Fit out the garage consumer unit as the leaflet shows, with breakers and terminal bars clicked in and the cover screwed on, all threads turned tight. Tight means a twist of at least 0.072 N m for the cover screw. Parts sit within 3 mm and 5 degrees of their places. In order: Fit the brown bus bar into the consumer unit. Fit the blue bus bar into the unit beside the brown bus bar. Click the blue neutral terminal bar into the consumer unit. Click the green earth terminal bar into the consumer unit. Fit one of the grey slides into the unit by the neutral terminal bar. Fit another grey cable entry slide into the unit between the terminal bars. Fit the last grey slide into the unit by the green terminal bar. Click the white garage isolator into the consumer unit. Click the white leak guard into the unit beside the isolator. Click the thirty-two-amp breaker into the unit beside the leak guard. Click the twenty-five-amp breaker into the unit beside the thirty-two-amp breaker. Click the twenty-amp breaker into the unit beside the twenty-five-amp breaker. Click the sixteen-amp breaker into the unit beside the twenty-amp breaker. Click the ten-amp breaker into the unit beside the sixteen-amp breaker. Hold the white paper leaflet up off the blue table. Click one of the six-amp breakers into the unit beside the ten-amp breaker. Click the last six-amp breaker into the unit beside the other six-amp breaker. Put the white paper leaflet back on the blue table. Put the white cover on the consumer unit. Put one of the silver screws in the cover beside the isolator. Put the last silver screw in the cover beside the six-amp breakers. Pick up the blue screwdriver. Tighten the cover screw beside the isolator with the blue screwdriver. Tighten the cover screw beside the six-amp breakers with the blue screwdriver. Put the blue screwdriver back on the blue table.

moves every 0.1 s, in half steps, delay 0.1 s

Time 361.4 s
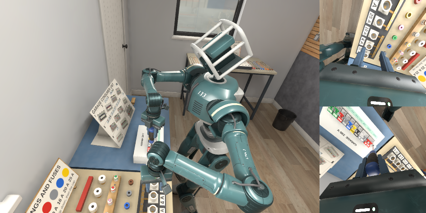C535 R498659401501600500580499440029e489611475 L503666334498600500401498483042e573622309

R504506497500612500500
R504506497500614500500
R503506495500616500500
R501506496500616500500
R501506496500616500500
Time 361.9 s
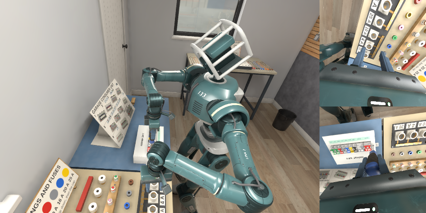C535 R499659400500600500487500401029e490609475 L503666334498600500401498483042e573622309

R499506494500614500500
R499506494500614500500
R499506496500614500500
R497506496500614500500
R497506496500614498500
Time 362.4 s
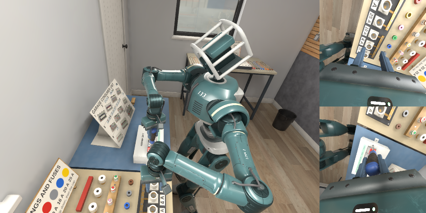C535 R499660399500600500404500473029e490607474 L503666334498600500401498483042e573622309

R495506497500616500500
R496506499500616500500
R496506499500616500500
R496506501500616500500
R496506501500614500500
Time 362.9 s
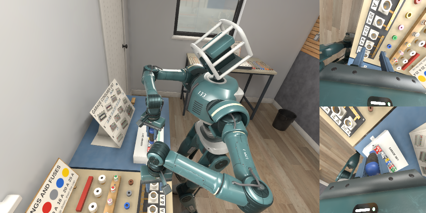C535 R498660399500600500431500572029e491605473 L503666334498600500401498483042e573622309

R496506503498616500500
R498506502498616500500e501484508
R498506502500616500500
R498506502500614500500
R501506504500604500500
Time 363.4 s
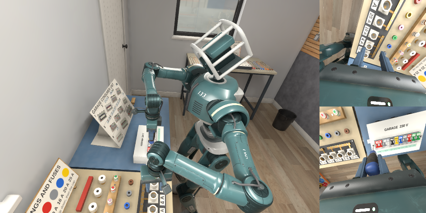C535 R497660400500600501521499598029e492600474 L503666334498600500401498483042e573622309

R500496502498566500500
R500488500498516500500
R499488496500458500500
R499496496500412500500
R501500496500392500500
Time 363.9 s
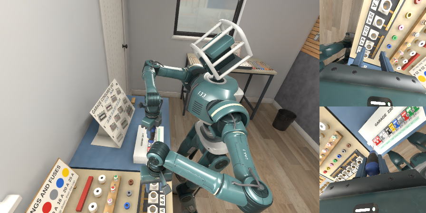C535 R497658399500600500524500597029e492600475 L503666334498600500401498483042e573622309

R501500496500388500500
R503500495500386500500
R506500497500388500500
R504498499500388500500
R504498499500388500500
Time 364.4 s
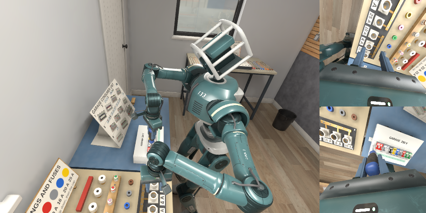C535 R498658399500600500435500576029e491604474 L503666334498600500401498483042e573622309

R504500499500388498500
R504500499500388500500
R504500501498388500500
R505500503500388500500
R503500504500388500500
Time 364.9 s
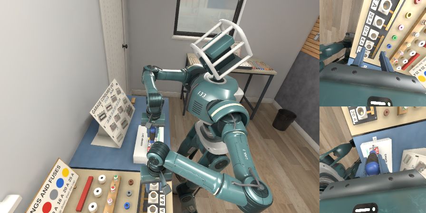C535 R499658399500600500402500479029e490607474 L503666334498600500401498483042e573622309

R503500504500388500500
R501500506500388500500
R501500504500388500500
R501500504500390500500
R499500504500388500500
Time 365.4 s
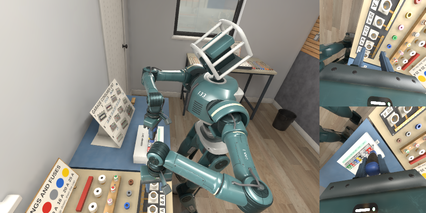C535 R499658400500600500472500404029e490609475 L503666334498600500401498483042e573622309

R497500505500388500500
R497500505500388500500
R496502503500388500500
R496504503500396500500
R498510500500436500500
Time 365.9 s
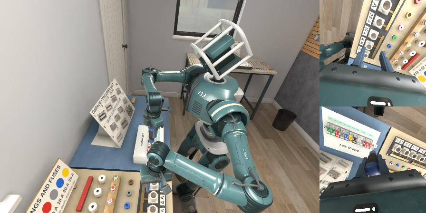C535 R499658401501600500570499429029e489611475 L503666334498600500401498483042e573622309

R500514500500476500500
hold
R500506500
hold
hold
R502506498500548500500
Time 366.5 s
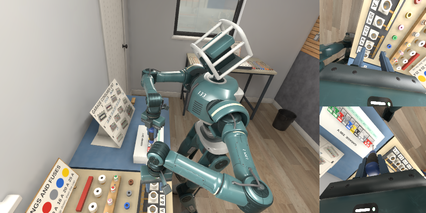C535 R498660401501600500583499444029e489612475 L503666334498600500401498483042e573622309

R504506497500596500500
R504506497500614500500
R503506495500614500500
R501506496500614500500
R501506496500616500500
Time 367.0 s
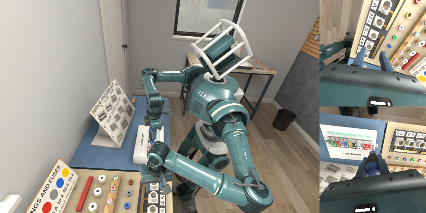C535 R499660400500600500509500400029e490610475 L503666334498600500401498483042e573622309

R501506496500614500500
R501506494500614500500
R499506494500616500500
R499506494500614500500
R497506496500616500500
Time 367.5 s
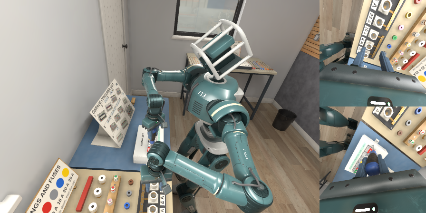C535 R499660399500600500417500445029e490608473 L503666334498600500401498483042e573622309

R497506496500616498500
R496506499498616498500
R496506499500614500500
R496506499500616500500
R496506499500616500500
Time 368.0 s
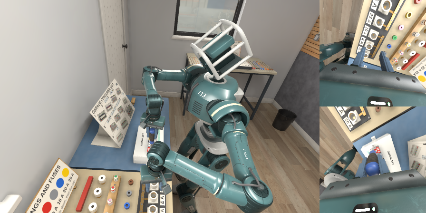C535 R498660399500600500411500546029e491606473 L503666335498600500401498483042e573622309

R496506501498616500500
R496506503498616500500
R498506502498614500500
R498506502500614500500
R498506502500614500500
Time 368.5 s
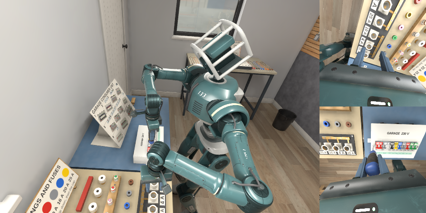C535 R497660399500600500498500600029e491603474 L503666335498600500401498483042e573622309

R498506502498606500500
R500496502498566500500
R500488498498516500500
R499488496500458500500
R499496496500412500500
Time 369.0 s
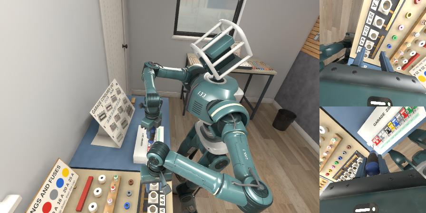C535 R497658400500600500550500586029e491601475 L503666334498600500401498483042e573622309

R501500496500392500500
R503500495500388500500
R503498495500386500500
R504500497500386500500
R504500499498386500500
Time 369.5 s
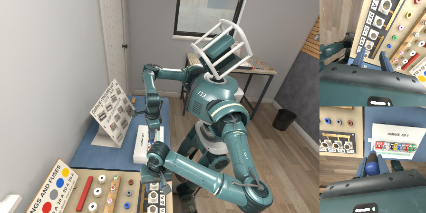C535 R497658398500600500452500588029e491605473 L503666334498600500401498483042e573622309

R504500499498390500500
R504500499500390500500
R506500499500388500500
R504500501500386500500
R503500504500388500500
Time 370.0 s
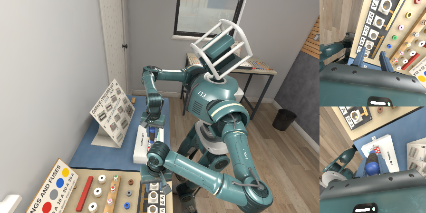C535 R499658398500600500401500489029e490607473 L503666334498600500401498483042e573622309

R503500504500388500500
R503498504500388500500
R503498506500388500500
R501500506500388500500
R499500504500388500500
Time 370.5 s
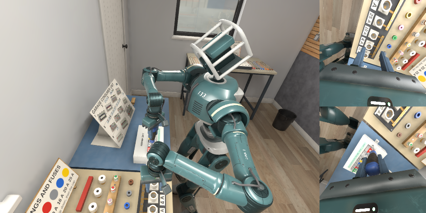C535 R499658400501600500462500408029e490609474 L503666334498600500401498483042e573622309

R499500504500388500500
R499500504500388500500
R497500505500388500500
R496502503500388500500
R496506501500394500500
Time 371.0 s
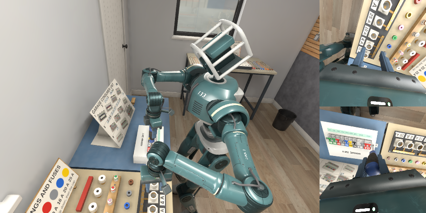C535 R499658401501600500563499422029e489611475 L503666334498600500401498483042e573622309

R496510501500436500500
R498512500500478500500
R500510500
hold
R500506500
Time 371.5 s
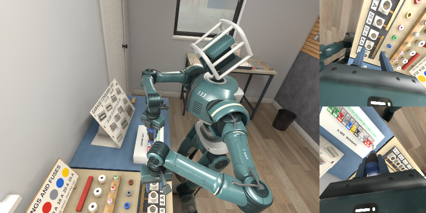C535 R498660401501600500583499444029e489613475 L503666334498600500401498483042e573622309

hold
R500506500500508500500
R502506500500548502500
R504506497500592502500
R504506497500612500500
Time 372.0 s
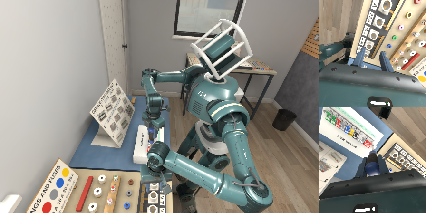C535 R499660401500600500549500413029e489612475 L503666334498600500401498483042e573622309

R503506495500614500500
R503506495500614500500
R501506496500610500500
R501506496500592500500
R501506496500572500500
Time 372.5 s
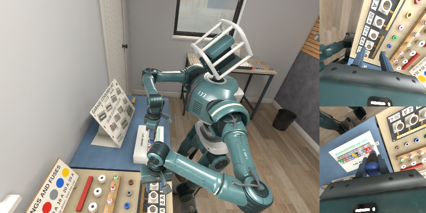C535 R499660400500600500463500407029e490610474 L503666334498600500401498483042e573622309

R501506496500564500500
R500506498500562498500
R500506498500560498500
R499506496500560498500
R501506496500562500500
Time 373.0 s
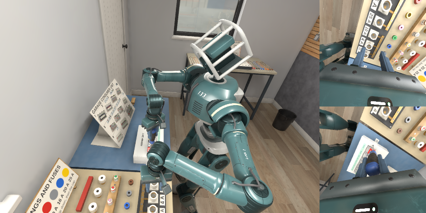C535 R499660399500600500419500442029e490610473 L503666334498600500401498483042e573622309

R502506498500562500500
R500506498498562498500
R500506498498560498500
R500500500500490500500
hold
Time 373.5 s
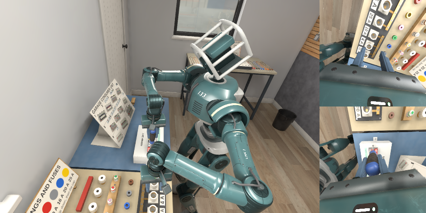C535 R499660399500600500404500473029e490609473 L503666334498600500401498483042e573622309

hold
hold
hold
R500492500
R500484500
R500474502500498500500
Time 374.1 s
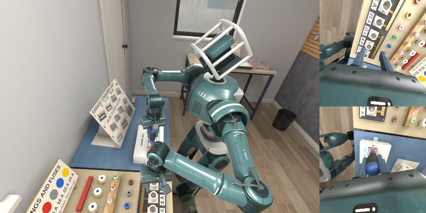C535 R499658399500600500405500467029e490608473 L503666334498600500401498483042e573622309

R501468506500492500500
R501458522500478500500
R500454540500462500500
R501462557500444500500
R500472567500430500500
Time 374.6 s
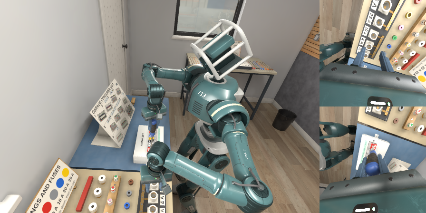C535 R499648407500600500419499442029e489604481 L503666334498600500401498483042e573622309

R501480571502426500500e491488570
R501488573502424500500e495482572
R503494572502424500500
R503496574502424500500e498504569
R501500573502424500500e505492572
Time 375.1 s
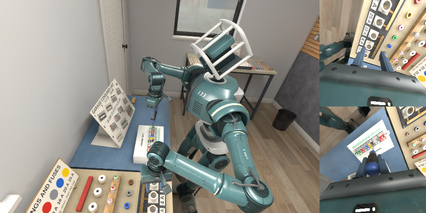C535 R499644427499600500478500402029e487602501 L503666334498600500401498483042e574622309

R501500573500426498500e507500574
R501502573500426498500e507516574
R501506573502424500500e509524569
R501510573502424502500e517512568
R501514571502426500500e523502573
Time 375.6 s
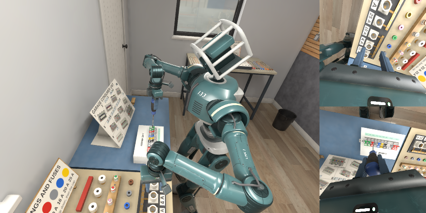C535 R500646447500600499548499412029e490605521 L503666334498600500401498483042e573622309

R501518562502434500500e522510565
R502522552502446500500e518522552
R499526535502464500500e512524537
R499524518500480500500e509514521
R501516506500490500500e503508510
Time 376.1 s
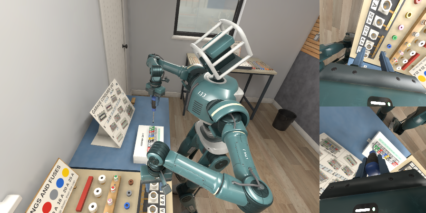C535 R500652460500600500581499441029e494609534 L503667334498600500401498483042e573622309

hold
hold
hold
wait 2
R500508500
R502518502
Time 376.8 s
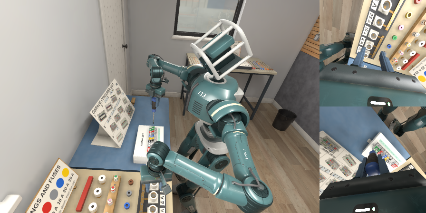C535 R500653460500600500581500442029e494610534 L503666334498600500401498483042e573622309

R502522502
R500522500
R500520500
R500516500
R500508500
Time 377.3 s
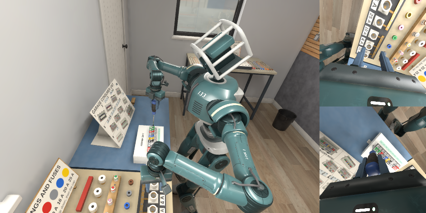C535 R500659460501600500581499442029e494613535 L503666334498600500401498483042e573622309

hold
hold
R500506500500548500500
R502504498500596500500
R502504498500610500500e500490500
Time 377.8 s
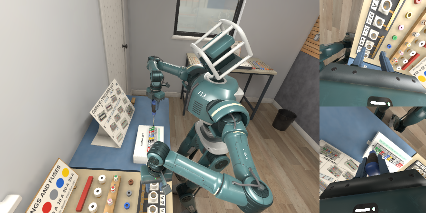C535 R501659460501600500556499417029e494613534 L503666334498600500401498483042e573622309

R502504498500614500500
R502506498500614500500
R499506496500612500500e501484496
R499506496500614500500
R499506496500614500500
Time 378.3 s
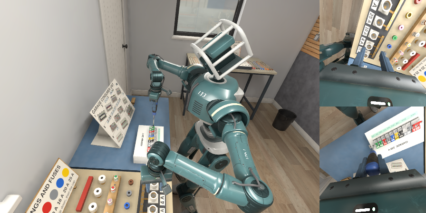C535 R501659459501600499455500411029e495609534 L503667334498600500401498483042e573622309

R497504496500614500500
R498504498500614500500
R498504498500614500500e502486498
R496504499500614500500
R496504499500614500500
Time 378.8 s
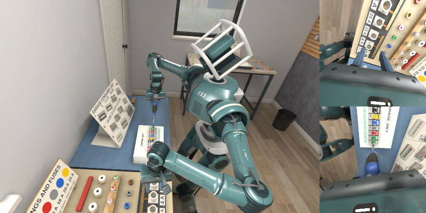C535 R500659458501600499400501498029e495606534 L503666334498600500401498483042e573622309

R496504501502614500500
R496504501500614500500e504482499
R496504503500612500500
R496504503500614500500
R498504502500614500500
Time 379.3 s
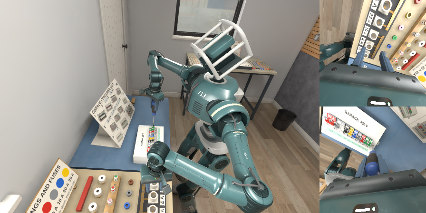C535 R499659458500600499450501587029e496602534 L503666334498600500401498483042e573622309

R498504502500612500500
R499504504500612498500e506484501
R499504504500614498500
R501502504500606500500
R502494502500564500500
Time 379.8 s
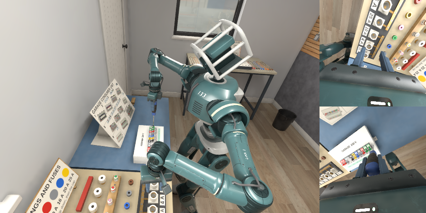C535 R499659459500600500550500587029e497599535 L503666334498600500401498483042e573622309

R500488500500516500500
R500488498500456500500
R499494496500410500500
R499498496500392500500
R499500496500388500500e495510497
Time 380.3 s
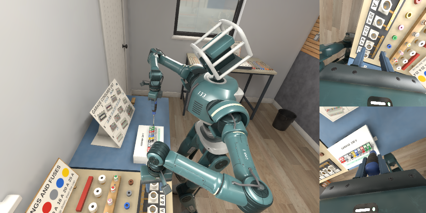C535 R499657459501600499495501600029e496600534 L503666334498600500401498483042e573622309

R502500498500388500500
R504500497500388500500
R504500497500388500500
R504500497500388500500e495510497
R504500499500386500500
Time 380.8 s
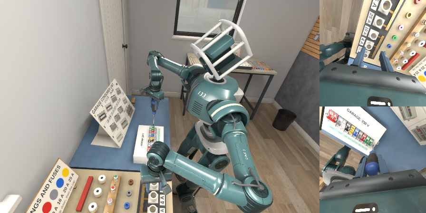C535 R500657458501600500415501553029e495604533 L503666334498600500401498483042e573622309

R504500499500388500500
R502500502500388500500
R502500502500388500500e498512502
R505500503500388500500
R503498504500388500500
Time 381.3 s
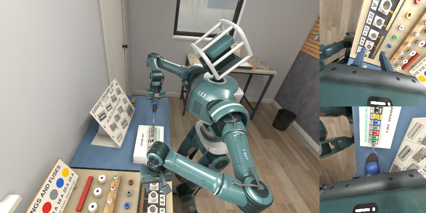C535 R501657458501600500419500442029e494608533 L503666334498600500401498483042e573622309

R503500504500388500500e500508500
R501500504500386500500
R501500504500386500500
R501500504500388500500
R498500502500388500500e500506500
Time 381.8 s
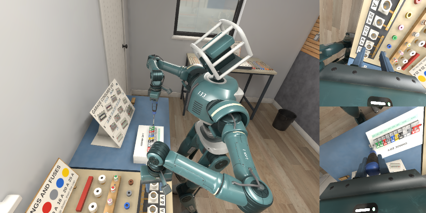C535 R501657459501600499501499400029e494611534 L503666334498600500401498483042e573622309

R496500503500386500500
R496502503500388500500
R498504502500396500500
R498510502500434500500
R500512500
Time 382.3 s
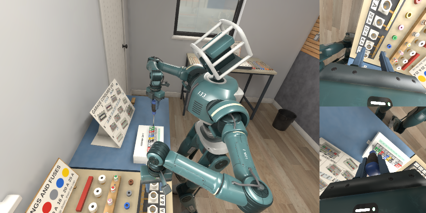C535 R500658460501600500580499440029e494615534 L503666334498600500401498483042e573622309

R500508500
hold
R500504500500500500500
hold
R500504500500508500500
R502504500500548500500
